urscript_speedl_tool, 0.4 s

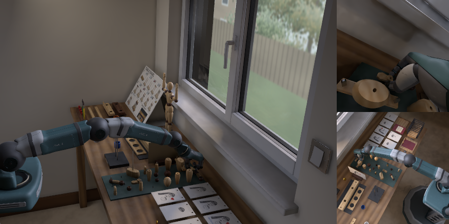R 159 980 1629, -1 98 21, 99 -2 15, 8, tips 15 29 124, 16 60 125, 6 44 72. Base. Camera 1004, 1 39 92, 100 -4 0

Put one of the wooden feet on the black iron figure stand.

speedl(in_tool([0.002, 0.000, -0.006, 0.00, 0.00, 0.00]), a=5)
rq_move(255)
set_thumb([0.000, 0.003, 0.000])
set_index([-0.002, -0.003, 0.000])
set_middle([0.000, 0.001, -0.009])
set_base([0.000, 0.000, 0.000])
